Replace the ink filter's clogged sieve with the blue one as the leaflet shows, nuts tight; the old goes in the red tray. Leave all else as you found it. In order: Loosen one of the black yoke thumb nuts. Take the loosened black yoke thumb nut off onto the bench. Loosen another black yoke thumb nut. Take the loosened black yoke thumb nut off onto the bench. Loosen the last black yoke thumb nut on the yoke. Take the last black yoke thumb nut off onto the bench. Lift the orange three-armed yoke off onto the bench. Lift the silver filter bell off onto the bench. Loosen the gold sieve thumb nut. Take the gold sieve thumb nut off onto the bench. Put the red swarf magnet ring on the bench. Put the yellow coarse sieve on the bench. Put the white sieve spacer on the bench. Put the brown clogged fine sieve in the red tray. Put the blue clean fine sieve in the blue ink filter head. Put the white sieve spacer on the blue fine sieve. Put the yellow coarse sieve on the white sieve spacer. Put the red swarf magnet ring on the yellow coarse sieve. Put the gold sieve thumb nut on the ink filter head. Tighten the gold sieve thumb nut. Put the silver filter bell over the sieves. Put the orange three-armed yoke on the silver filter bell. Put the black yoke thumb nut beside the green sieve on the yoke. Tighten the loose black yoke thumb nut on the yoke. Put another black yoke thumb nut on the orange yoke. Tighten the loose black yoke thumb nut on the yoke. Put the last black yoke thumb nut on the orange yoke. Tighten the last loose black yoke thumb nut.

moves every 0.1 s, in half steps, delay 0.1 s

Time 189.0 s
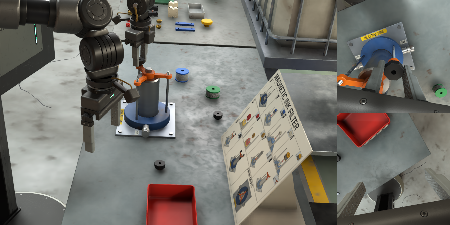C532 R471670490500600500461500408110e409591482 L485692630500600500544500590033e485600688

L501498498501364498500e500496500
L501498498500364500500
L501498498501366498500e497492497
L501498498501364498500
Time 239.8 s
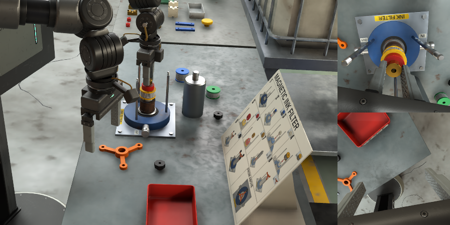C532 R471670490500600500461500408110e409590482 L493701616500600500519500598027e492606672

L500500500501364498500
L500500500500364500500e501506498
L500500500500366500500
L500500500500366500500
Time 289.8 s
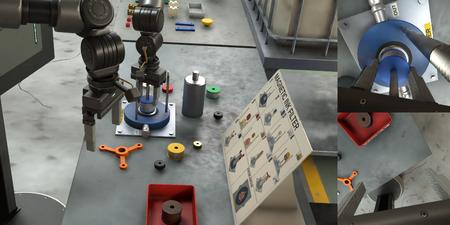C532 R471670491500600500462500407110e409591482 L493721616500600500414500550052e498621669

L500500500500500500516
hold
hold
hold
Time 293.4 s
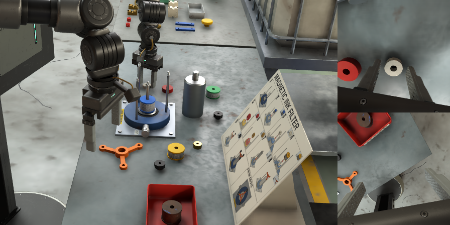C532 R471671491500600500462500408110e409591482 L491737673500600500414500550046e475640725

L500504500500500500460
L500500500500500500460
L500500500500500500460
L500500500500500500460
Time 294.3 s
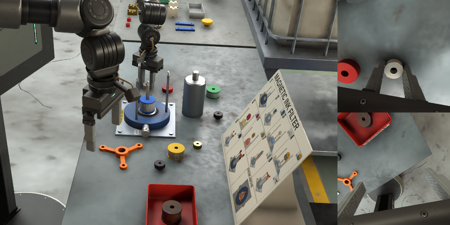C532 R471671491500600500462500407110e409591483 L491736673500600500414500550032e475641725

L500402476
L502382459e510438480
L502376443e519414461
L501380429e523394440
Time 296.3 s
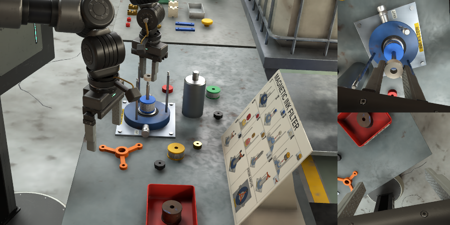C532 R471671491500600500462500407110e409591482 L493698616499600500414499550032e491605673

hold
hold
L502514501
L502534501
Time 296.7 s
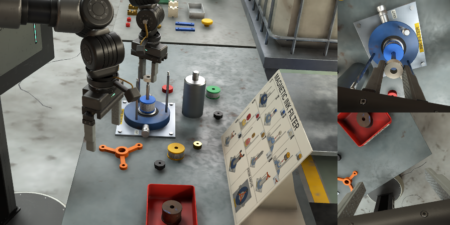C532 R471670491500600500462500407110e409591482 L493699616500600500414500551032e491605673

L500562500
L500580500
L500580500
L500562503e515538489
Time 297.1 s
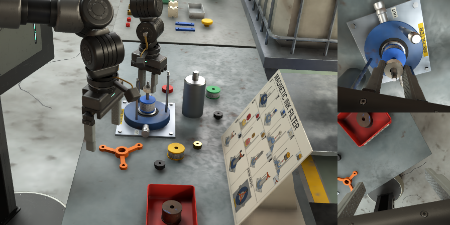C532 R471670491500600500462500408110e409591482 L493711616499600500414499550032e495612671

L499534502
hold
hold
L500500500
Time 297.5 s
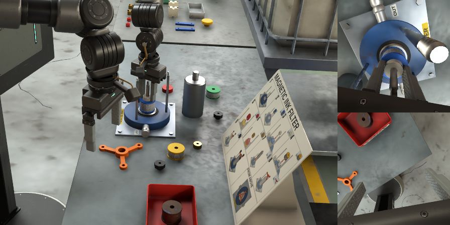C532 R471670491500600500462500407110e409591482 L493717616500600500414500550032e497618669

hold
L500500500500500500514
hold
L500500500
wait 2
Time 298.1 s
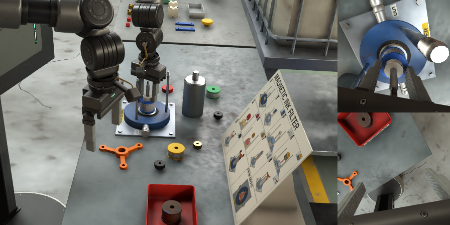C532 R471671491500600500462500407110e409591482 L493717616500600500414500550046e497618669

hold
L500486500
L500464500
L500428500
L500396500
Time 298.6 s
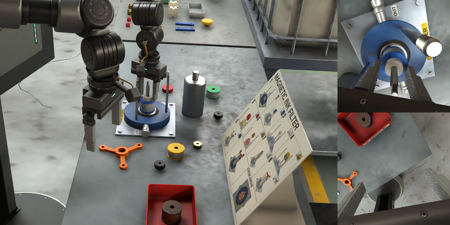C532 R471671491500600500462500407110e409591482 L493715616500600500414500550046e496616670

L500374500e459418522
L500368500e453414520
L507384483500500500520
L521412455
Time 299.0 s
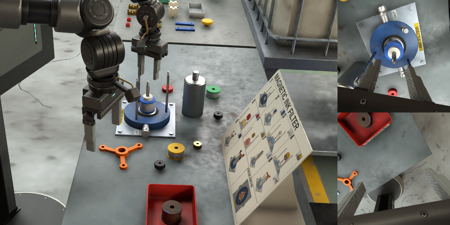C532 R471671491500600500462500407110e409591483 L493693616500600500414500551046e489602674

L536450423
L551486396
L557518380
L559544379e511532366
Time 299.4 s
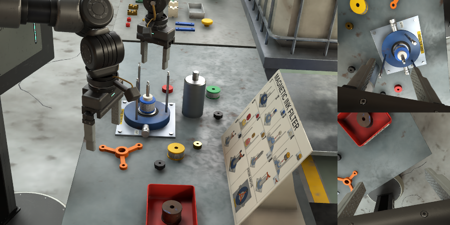C532 R471670491500600500462500407110e409591483 L499681604500600500414500551066e487595663

L555564386
L551578396
L546592405
L541606417
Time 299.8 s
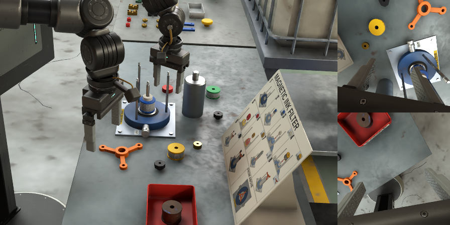C532 R471671491500600500462500407110e409591482 L510691582499600500414499551066e489604638

L534618431
L525626450
L516618469
L509598487
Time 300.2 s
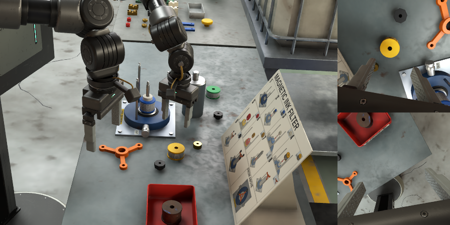C532 R471671491500600500462500407110e409591482 L517712568499600500414499551066e490621620

L504564495e504540490
L502532501
hold
hold
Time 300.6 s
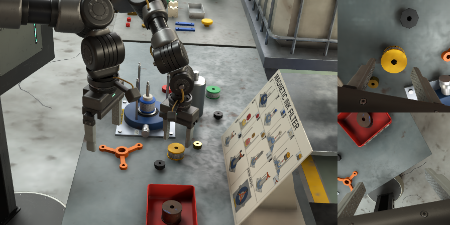C532 R471671491500600500462500407110e409591482 L518726566500600500414500551066e490631617

hold
L500520500
L498540499
L498552499e505548497
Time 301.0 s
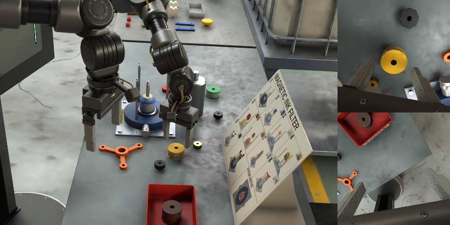C532 R471670491500600500462500407110e409591482 L518727566500600500414500550066e490631617

L501548498
L500532500
L500514500500500500460
L499500502500500500460
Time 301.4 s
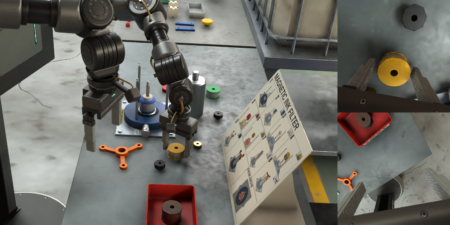C532 R471671491500600500462500408110e409591483 L518736566500600500414500550066e491639616

L499498502500500500460
L500498500500500500460
L500500500500500500490
L500500500500500500490
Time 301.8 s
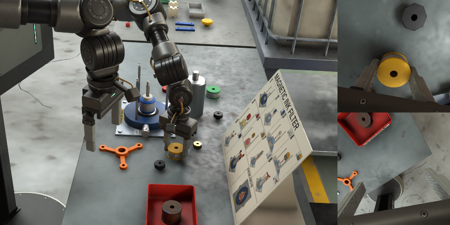C532 R471670491500600500462500407110e409591483 L518736566500600500414500550053e491640616

L499496502500500500490
L499476502
L499448502
L496412510
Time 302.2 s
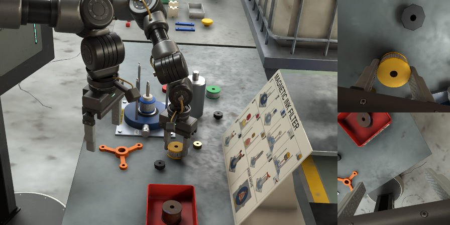C532 R471671491500600500462500407110e409591483 L518733566500600500414500551053e491639616

L490386520
L484372536
L476372548e500402564
L470376561e496402577
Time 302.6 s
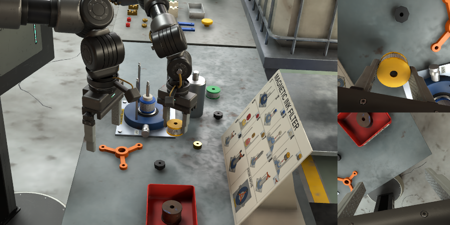C532 R471671491500600500462500407110e409591483 L516712570500600500414500551053e492625623

L465384570
L461392580
L459398586e478412595
L454404595e470412601
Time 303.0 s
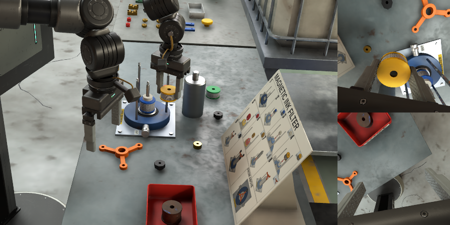C532 R471671491500600500462500407110e409591483 L509691584500600499414501551053e491607639

L450414602e467424607
L446432610e468442615
L448452611e462450613
L454492598e475476595
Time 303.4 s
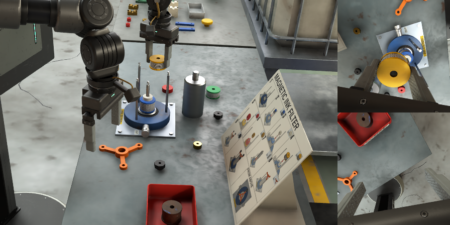C532 R471670491500600500462500408110e409591482 L499675603501600499414501551053e485593660

L464532575
L477580544
L493608517
L499604504
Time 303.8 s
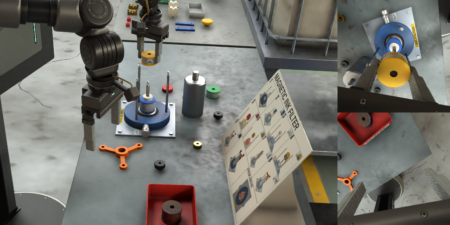C532 R471670491500600500462500407110e409591482 L493683616500600500414500551053e483593675

L500578500
L497542500
hold
hold
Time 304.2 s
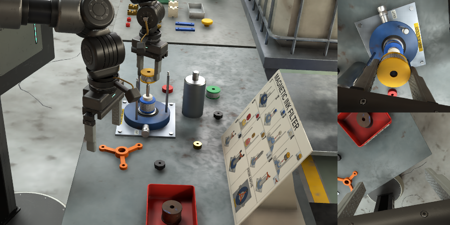C532 R471671491500600500462500407110e409591482 L493697616500600500414500551053e490603673

hold
hold
L501500498
L501502498
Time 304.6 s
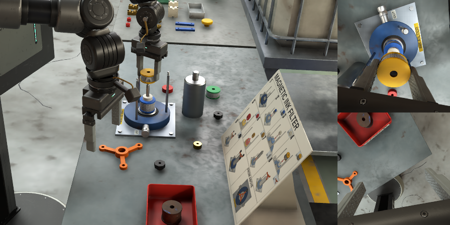C532 R471671491500600500462500407110e409591482 L493697616500600500414500551053e490603673

L501512498
L500528500
L500550500
L500568500
